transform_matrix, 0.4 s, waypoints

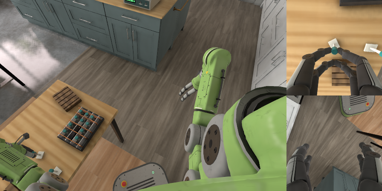R 384 -413 973, 0 0 -100, 19 98 0, 126, tips 18 -74 147, 18 74 147, -18 74 147, -18 -74 147. L 401 493 821, 0 0 -100, -75 -66 0, 12, tips 18 14 146, 18 -13 146, -18 -5 143, -18 6 143. Base. Camera 98 -22 1594, 51 -17 -84, -32 -95 0
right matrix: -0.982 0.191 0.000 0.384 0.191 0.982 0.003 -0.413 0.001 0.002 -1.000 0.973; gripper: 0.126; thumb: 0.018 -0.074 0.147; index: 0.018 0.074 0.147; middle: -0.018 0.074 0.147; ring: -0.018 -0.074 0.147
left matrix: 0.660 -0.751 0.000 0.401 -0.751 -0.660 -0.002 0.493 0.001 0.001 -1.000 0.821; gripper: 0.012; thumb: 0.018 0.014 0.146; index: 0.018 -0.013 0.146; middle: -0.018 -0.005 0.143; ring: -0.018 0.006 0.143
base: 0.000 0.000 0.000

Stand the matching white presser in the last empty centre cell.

right matrix: -0.982 0.191 0.000 0.384 0.191 0.982 0.003 -0.413 0.000 0.003 -1.000 0.973
left matrix: 0.640 -0.768 0.001 0.405 -0.768 -0.640 0.001 0.482 0.000 -0.001 -1.000 0.882; gripper: 0.000; thumb: 0.019 -0.008 0.135; index: 0.018 0.019 0.128; middle: -0.018 0.018 0.129; ring: -0.018 -0.016 0.129
